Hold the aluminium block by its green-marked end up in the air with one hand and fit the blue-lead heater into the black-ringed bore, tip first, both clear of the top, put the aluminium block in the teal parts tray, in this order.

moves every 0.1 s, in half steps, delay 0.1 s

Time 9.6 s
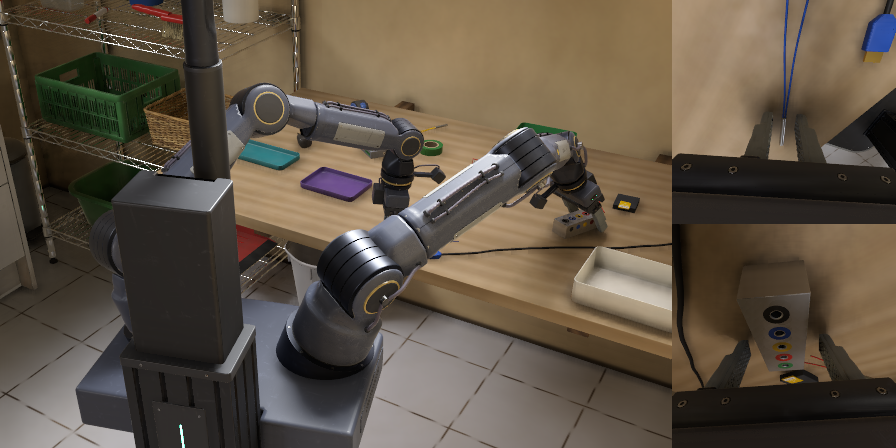C531 R639732644545585526449500586075e577656562 L527734628489599500504500400024e464648601

R498498498 L498500498
hold
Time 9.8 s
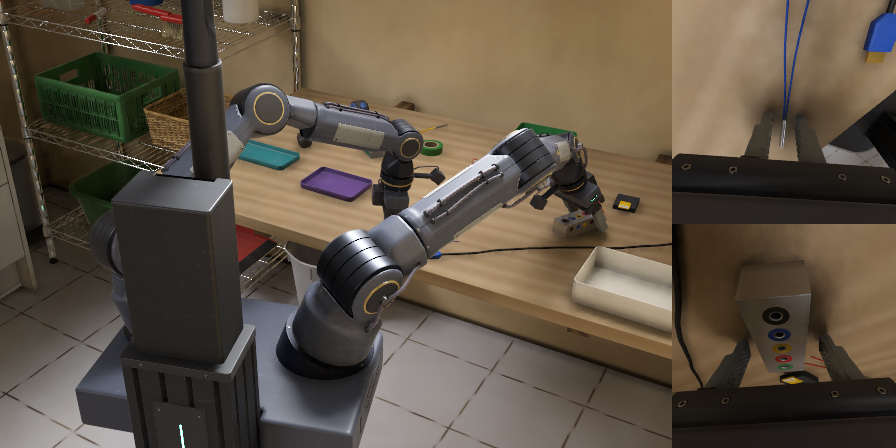C531 R639732644545585526449500586075e577656562 L527734628490599500504500400024e464649601

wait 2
R498496498500500500460 L498498498500500500476
R498496498500500500460 L498500498
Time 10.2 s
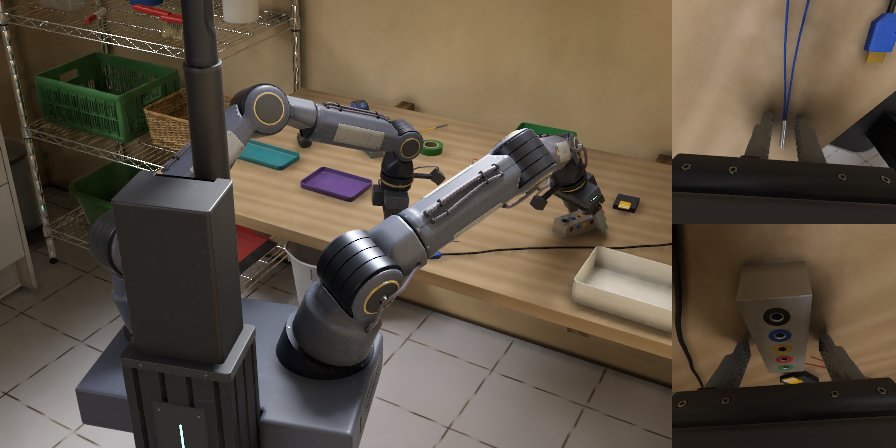C531 R639732644545585526449500586075e578656562 L527734628489599500504500400024e464649601

R498498500500500500460
R498498500500500500460
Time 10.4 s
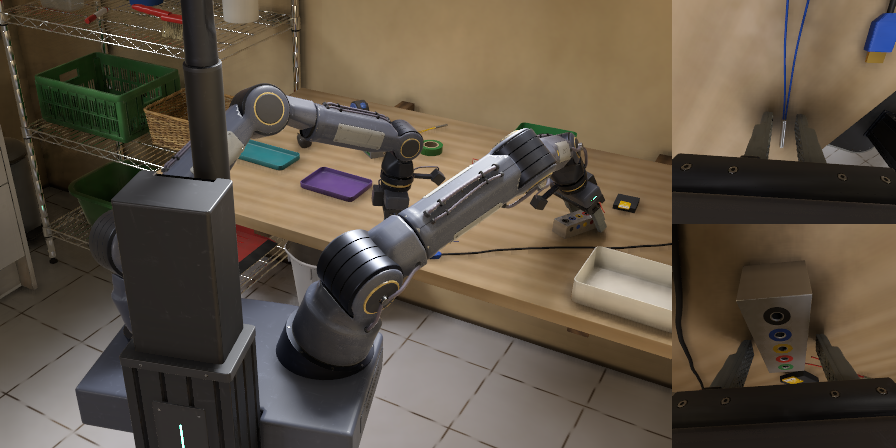C531 R639732644545585526449500586061e578656562 L527734628489599500504500400019e464649601

R498498498500500500460
R498496498502500498460
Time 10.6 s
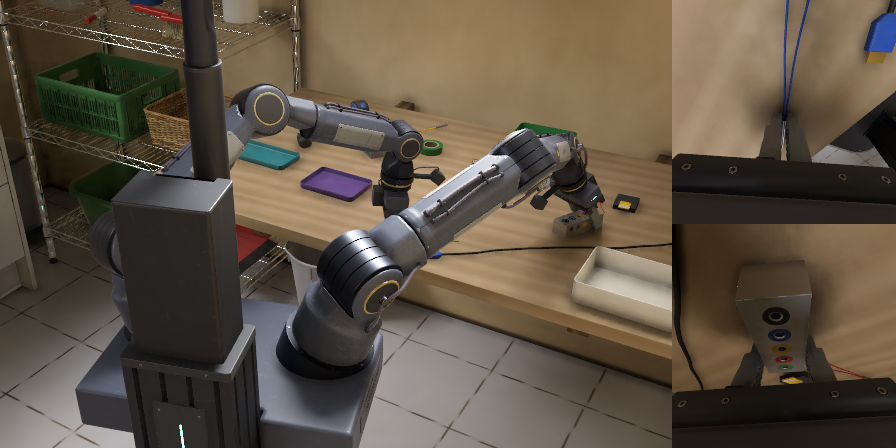C531 R639732644545585526449500586040e578657563 L527734628489599500504500400005e464649601

hold
R498498498500500500500
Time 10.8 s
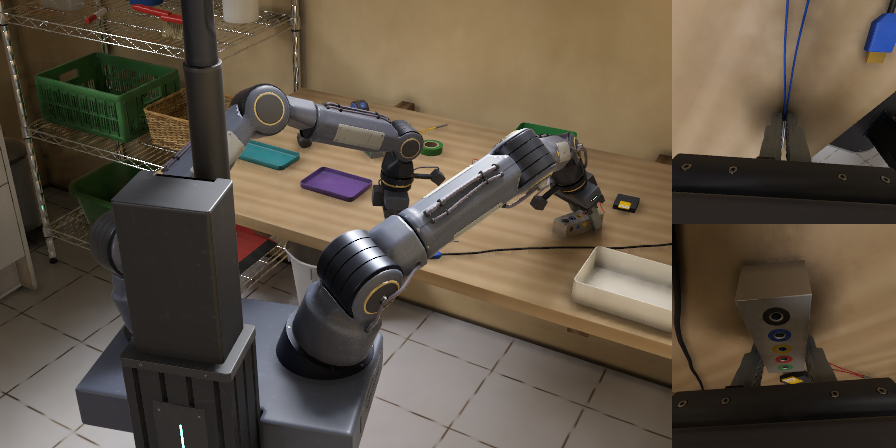C531 R639732644546585527449500586040e578656562 L527734628489599500504500400005e464649601

Re506512499
hold
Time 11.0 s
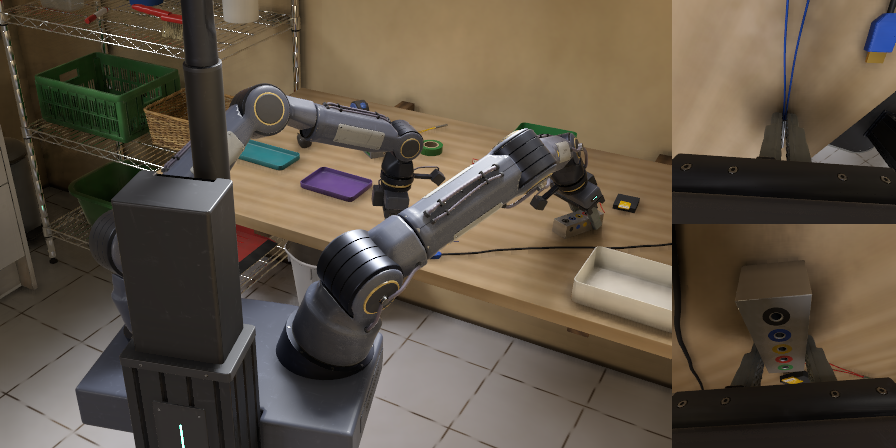C531 R639732644545585527449500586040e578656562 L527734628489599500504500400005e464649601

R498496498
hold
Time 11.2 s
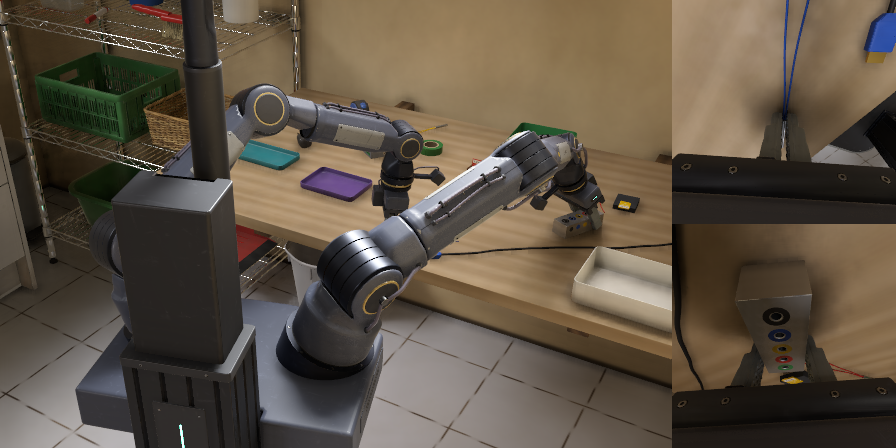C531 R639732644545585527449500586040e578657562 L527734628489599500504500400005e464649601

hold
R498492498 L496490499
R498486498 L492474499
R494476499500502500500 L484442498
